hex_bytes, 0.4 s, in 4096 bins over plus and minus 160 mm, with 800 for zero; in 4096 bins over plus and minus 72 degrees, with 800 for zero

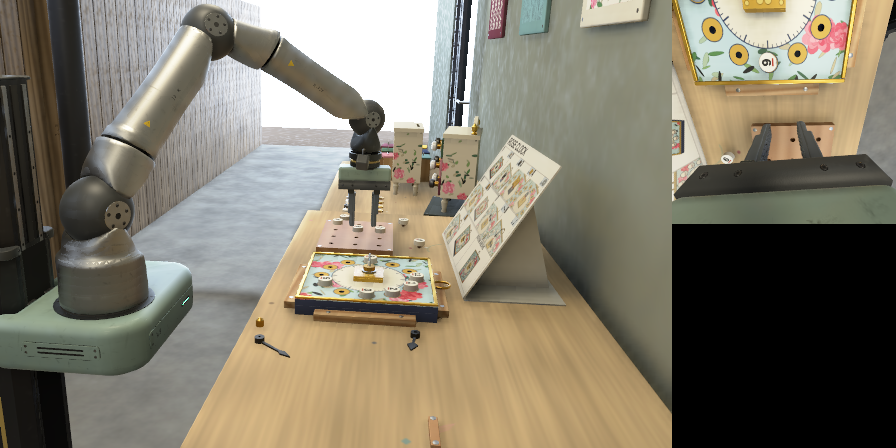R 68 360 1287, 0 100 0, -100 0 2, 36. Base. Camera 453, 1 28 96, 100 -3 0

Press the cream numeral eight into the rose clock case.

2BC81189B800800800ABC800800800
